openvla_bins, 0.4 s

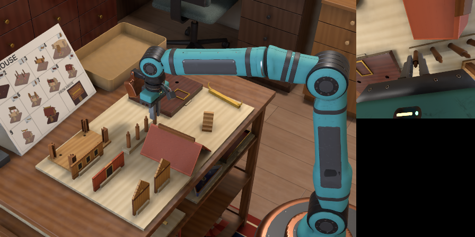R -83 -15 1854, -2 76 64, -56 53 -64, 15. Base. Camera 2116, 2 -76 -64

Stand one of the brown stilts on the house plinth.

128 121 122 128 128 128 0 128 128 128
